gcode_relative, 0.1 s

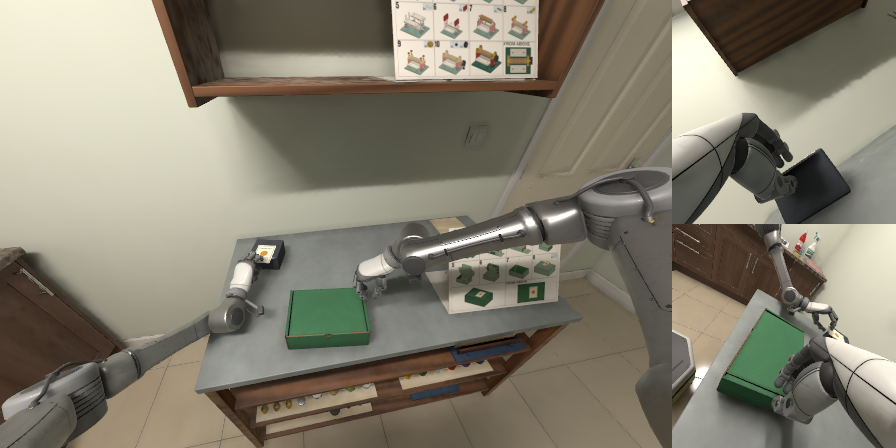R 571 -118 133, -2 -7 -100, 15 99 -7, 12, tips 16 36 134, 25 65 135, 7 64 136, -11 65 131. L 763 279 78, 86 -7 -50, -50 4 -87, 20, tips 16 -33 134, 25 -69 135, 7 -69 135, -11 -69 131. Base. Camera 145 -2 716, 81 -2 -59, -3 -100 0

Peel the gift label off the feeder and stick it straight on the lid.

T1 G91 G1 X-0.8 Y0.1 Z-0.2 A0.0 B0.0 C0.0 S12.2
T2 G91 G1 X5.3 Y-0.6 Z0.6 A0.0 B0.0 C0.0 S15.4
T2 M100 (index) 0.0 -1.9 0.0
T2 M100 (middle) 0.0 -2.9 0.0
